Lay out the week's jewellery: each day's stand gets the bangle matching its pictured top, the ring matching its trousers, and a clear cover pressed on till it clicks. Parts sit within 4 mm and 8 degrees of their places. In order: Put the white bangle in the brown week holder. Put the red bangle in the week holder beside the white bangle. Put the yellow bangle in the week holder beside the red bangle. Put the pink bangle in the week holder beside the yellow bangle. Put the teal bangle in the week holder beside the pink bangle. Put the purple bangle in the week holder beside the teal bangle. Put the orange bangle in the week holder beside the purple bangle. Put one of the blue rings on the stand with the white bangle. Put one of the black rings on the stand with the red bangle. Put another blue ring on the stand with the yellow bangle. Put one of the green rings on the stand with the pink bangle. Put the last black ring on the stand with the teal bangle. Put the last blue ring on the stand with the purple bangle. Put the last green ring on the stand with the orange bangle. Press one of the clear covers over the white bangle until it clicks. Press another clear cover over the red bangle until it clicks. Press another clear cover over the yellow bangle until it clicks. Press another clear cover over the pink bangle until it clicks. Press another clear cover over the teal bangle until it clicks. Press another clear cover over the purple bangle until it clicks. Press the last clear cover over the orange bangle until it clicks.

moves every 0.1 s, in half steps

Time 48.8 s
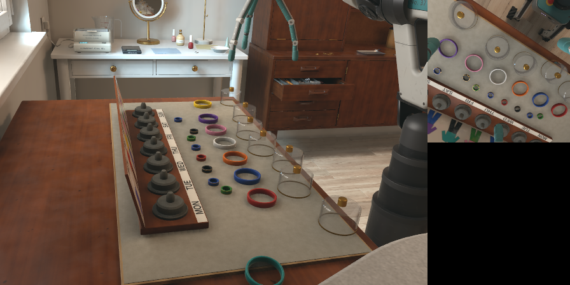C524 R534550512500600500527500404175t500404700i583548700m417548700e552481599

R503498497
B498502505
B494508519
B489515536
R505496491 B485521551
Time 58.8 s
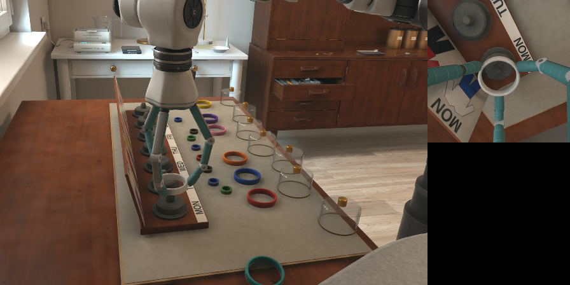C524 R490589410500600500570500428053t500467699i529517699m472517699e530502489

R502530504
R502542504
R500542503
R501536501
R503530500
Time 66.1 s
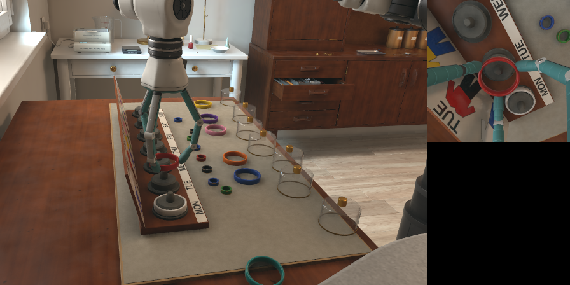C524 R484589431500600500569500428053t500467699i529516699m471516699e527500509

hold
hold
R503514500
R503528500e500514494
R503542500e500520494
R503542500
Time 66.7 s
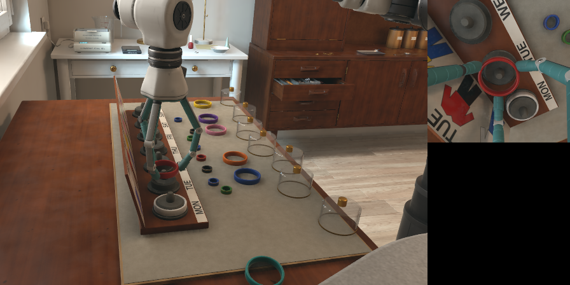C524 R484593432500600500569501428053t500467699i529516699m471516699e527502508

R503538500m521488494
R503530500
R503520500
R503512500t500512498i485491497m516490496
R503506500t500504499i495497499m505497499
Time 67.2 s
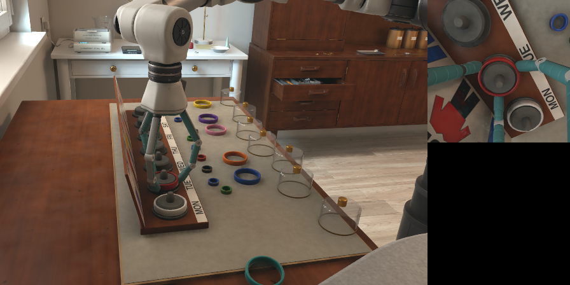C524 R484600432500600500569501428053t500467699i529516699m471517699e527505507

Rt500499500i501500500m499500500
Rt500499500i501500500m499500500
Rt500498500i501501500m499501500
Rt500498500i502501500m498501500
Rt500494500i505503500m495503500
hold
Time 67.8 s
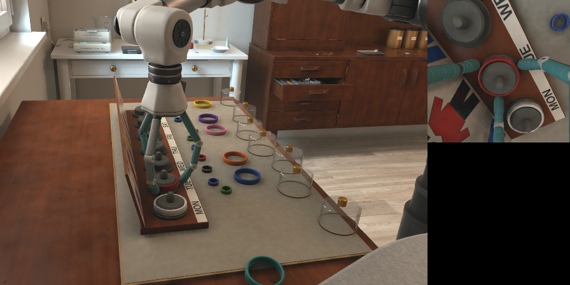C524 R484600432500600500569501428065t500461699i534519699m466520699e527505507

Rt500496500
hold
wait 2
R503472503
R505448513
R509430546
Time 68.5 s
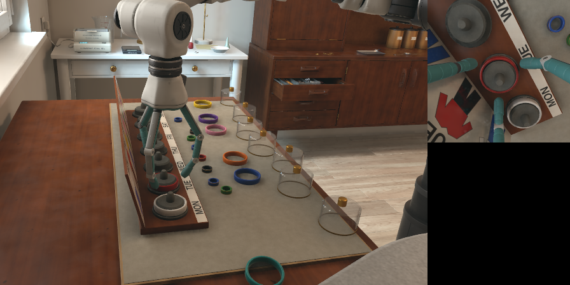C524 R485596433500600500569501428069t500459699i535520699m464521699e527504508

R513428583
R517440614500504500500
R518454631499506499500
R521468639499508499500
R521476642501508499500e530492632
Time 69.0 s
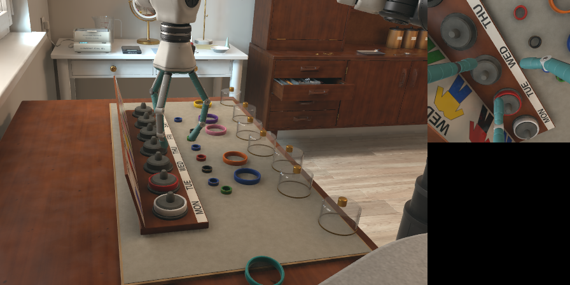C524 R487586454499600499567500426069t500459699i535520699m464521699e529497532

R522484644501510499500e537494627
R521488642501510499500e543506624
R521492642501510499500e548514621
R522496644501508499500e554522618
R522498644501508499500e559526612
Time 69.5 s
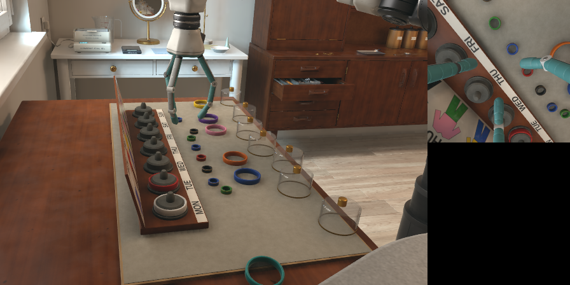C524 R490584484499600499562500422069t500459699i535520699m464521699e539498559

R522500644501508499500
R519502644500510500500
R519504644501510501500
R519506644503510500500
R522506644503508500500
